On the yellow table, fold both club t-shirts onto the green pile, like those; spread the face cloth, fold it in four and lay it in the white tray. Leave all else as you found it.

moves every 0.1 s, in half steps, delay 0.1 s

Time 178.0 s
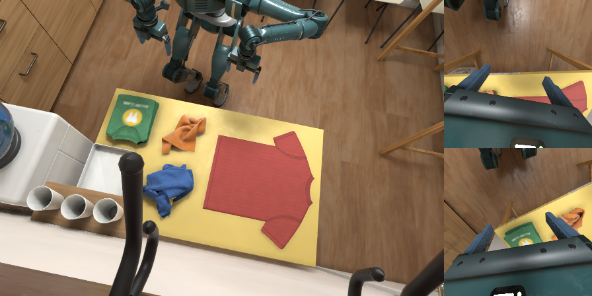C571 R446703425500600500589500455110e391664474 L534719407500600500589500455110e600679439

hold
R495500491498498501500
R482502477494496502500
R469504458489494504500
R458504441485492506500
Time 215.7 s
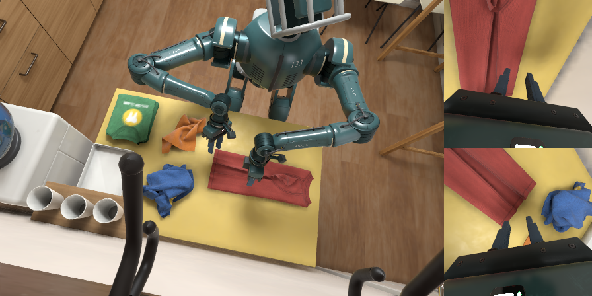C571 R506737330491589455428463441034e442683385 L540733298492594466482466408033e618667327

hold
R500500500500502500500 L500500500499502498500
R500500500499510496500 L491500499498514494500
R500502500496518491500 L481502496498526490500e482498503
R501504502496520489500 L475504497500532489500e471500503
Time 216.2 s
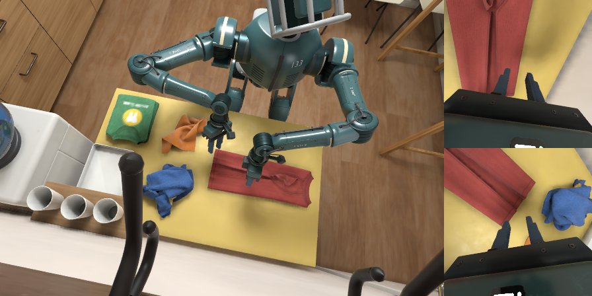C571 R506737330491589454425464445034e442683384 L539733298493594466474466410033e617667327

R501504502496520491500 L471504498500534489500
R502504499495518491500 L470504499500534489500
R504504499495518491500 L468506500498534490500
R502504499496518489500 L466508500498532490500
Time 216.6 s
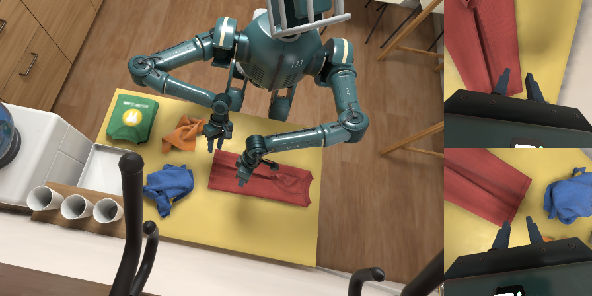C571 R506738330491588453415468458034e442684384 L532734298493595468449469420033e611668328

R504506500496516489500 L466508500498532490500
R503508501496518491500e499502498 L466508500500534489500
R504508499496518491500e502500495 L466510500500534489500
R504508499496518491500 L464510501498534490500
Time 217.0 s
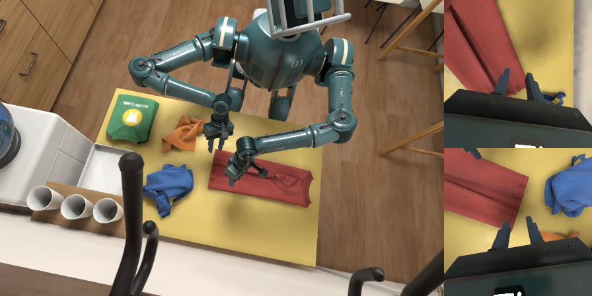C571 R507739330491587451407475473034e442686384 L524736298493595470425475438033e601672329

R504510499496518491500 L464510501498534490500
R504510499496516489500 L466512500500532489500
R504508499496516489500 L468512500499532492500
R503508501496518491500 L470512499499534492500
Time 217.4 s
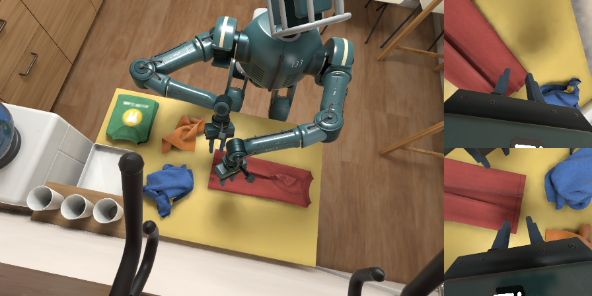C571 R507741330491586450403481485034e442688383 L517738298493596472412481456033e595675330

R504508500496518491500 L471512498498534490500
R504508499496518491500 L470512501498534490500
R504510499496518491500 L473512502500534489500
R504508499496518489500 L477510502500532489500
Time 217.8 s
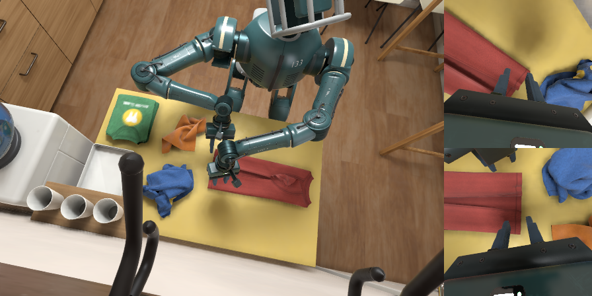C571 R508743330490585449401488499034e443690382 L511741298493596473403487481033e587679333

R502508499496518489500 L479510502498532490500
R500508500496518491500 L483510500498534490500e475508514
R502508499496516491500 L485510501498534490500e477506513
R502514499497514493500e503508497 L485518501499528492500e477514513
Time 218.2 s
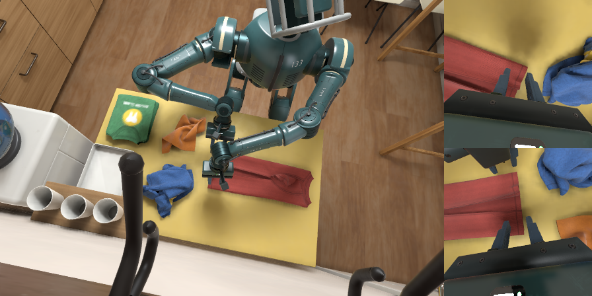C571 R509745330490584447401497514034e443693382 L506744298494597474401497510033e580682337

R502520499495512493500e503508497 L484528504500522494500e477520513
R502528499 L486536503499512496500
R500530500 L488538502499504498500
R500518500 L492524501
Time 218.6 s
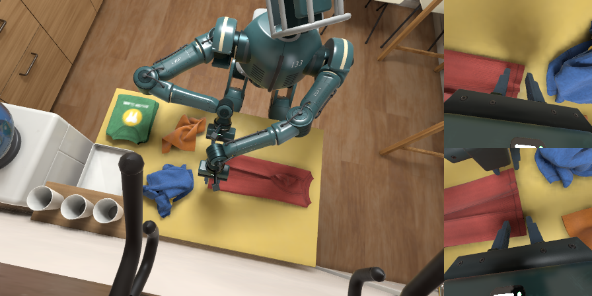C571 R509750330489584446402500520034e444695381 L503750299495597475402500520033e576686339

hold
hold
hold
R500510500 L502510499498500501500
R500520500 L501518497
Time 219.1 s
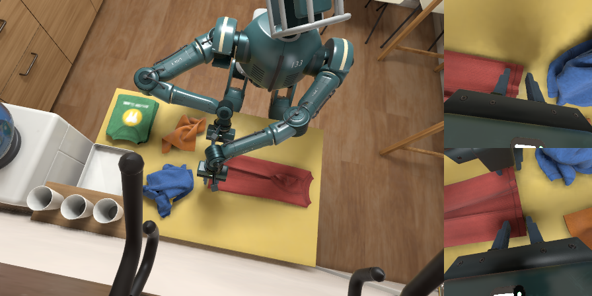C571 R509751330489584446402500520034e444696381 L503752299495597475402500520033e575688340

R500526500 L501522497498500501500
R500522500 L499520498
R500514500 L500512500
hold
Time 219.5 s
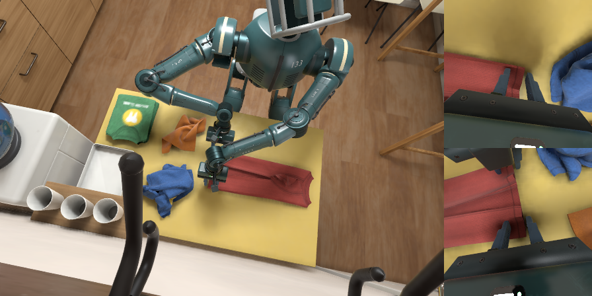C571 R509756330489584446402500520034e444699381 L503756298494596473402500520033e575690340

hold
L500504500500500500500
R500504500502500499492 L500504500500500500493
R502504499 L502504499
R504504499503500501486 L506504498500500500488
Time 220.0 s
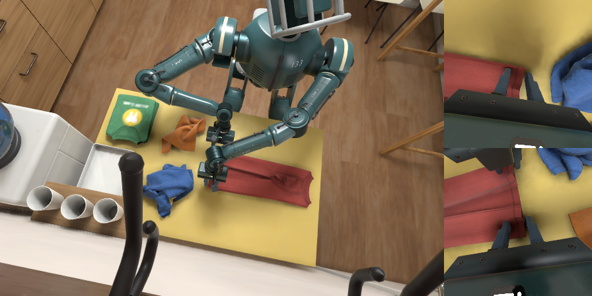C571 R509756330490584446402501520034e444699381 L503756298494596473402500520027e575690340

R506504498 L506504500
R506504500500500500479 L506504500500500500493
R506504500 L507504497
R506504498501500502490 L506504498502500499495
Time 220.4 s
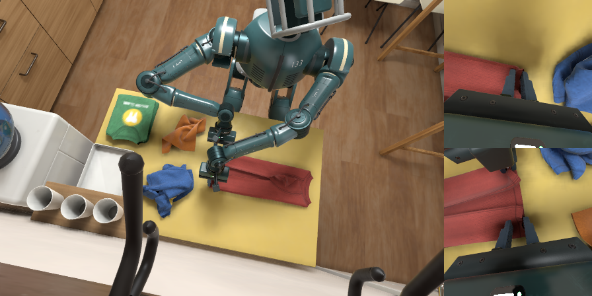C571 R511756329490583446402501520015e445699380 L504756298494596473402500520013e577690339

R504504499503500501492 L507504497
R506504500502500499493 L507506497500500500495
R506504500502500499494 L507504497
R504504499 L507504497
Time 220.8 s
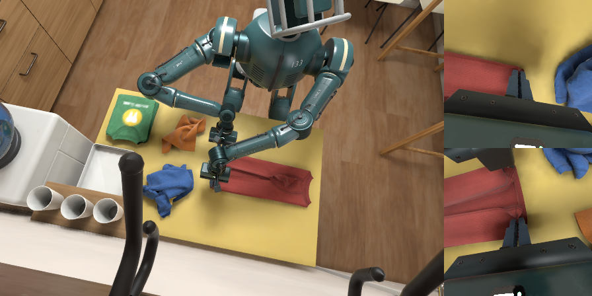C571 R512756329490584446402500520005e446700378 L506756298494596473402500520003e578689338

R504504499 L506506498
hold
hold
hold
R500490500 L504490499501500502500
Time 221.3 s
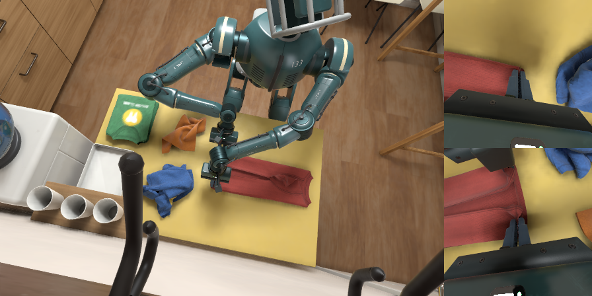C571 R512756329489584446402500520005e447700378 L506756298494596473402500520003e579689337

R503474501 L506474498501500504500
R510454498500500500495e503476490 L509456496502500506500
R516442496499500498500e511466483 L516444498502500506500
R523442493 L524440495502500506500
